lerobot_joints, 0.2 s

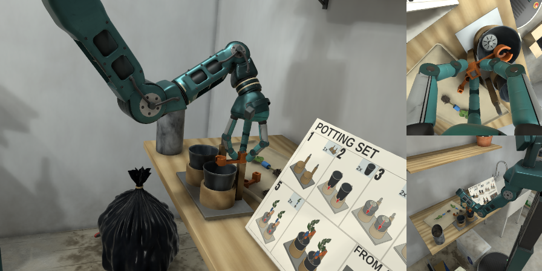R joints 11 28 89 -42 -105 -126, 490 -163 1018, -13 -2 -99, -11 99 -1, 25, tips 0 -21 151, 17 10 152, -18 11 151. Torso joints 805. Base. Camera -228 -717 1367, 68 66 -32, 71 -70 7
{"j1.pos": 11.5, "j2.pos": 28.4, "j3.pos": 89.4, "j4.pos": -42.0, "j5.pos": -105.2, "j6.pos": -126.5, "grip.pos": 17, "thumb_x.pos": 0.0, "thumb_y.pos": -21.0, "thumb_z.pos": 150.9, "index_x.pos": 17.3, "index_y.pos": 10.0, "index_z.pos": 151.6, "middle_x.pos": -18.2, "middle_y.pos": 10.5, "middle_z.pos": 150.9, "t1.pos": 805.0, "forward.pos": 0.0, "left.pos": 0.0, "turn_left.pos": 0.0}

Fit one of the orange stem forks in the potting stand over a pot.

{"j1.pos": 10.8, "j2.pos": 29.7, "j3.pos": 92.3, "j4.pos": -42.6, "j5.pos": -106.7, "j6.pos": -129.8, "grip.pos": 17, "thumb_x.pos": 0.0, "thumb_y.pos": -21.4, "thumb_z.pos": 150.8, "index_x.pos": 18.2, "index_y.pos": 10.8, "index_z.pos": 151.3, "middle_x.pos": -18.5, "middle_y.pos": 11.2, "middle_z.pos": 151.4, "t1.pos": 805.0, "forward.pos": 0.0, "left.pos": 0.0, "turn_left.pos": 0.0}
